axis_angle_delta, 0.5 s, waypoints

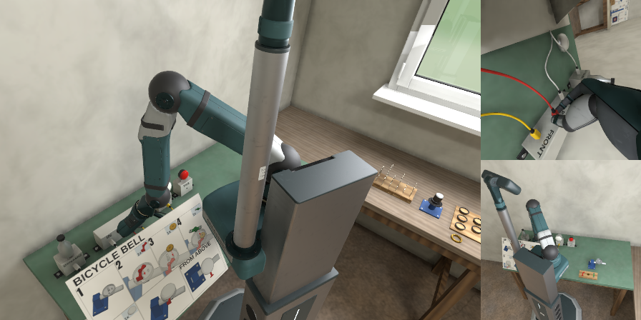R 337 379 70, 60 -6 -80, -23 94 -25, 0, tips 14 37 124, 16 58 125, 6 45 63. Camera -432 452 953, 66 -43 -61, -49 -87 9

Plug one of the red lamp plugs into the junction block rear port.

position: -0.4 0.9 -3.2; rotation: 0.46 -0.60 0.66 2.5; thumb: 0.2 0.9 -0.3; index: 0.2 -1.3 -0.5; middle: 0.0 0.0 0.0
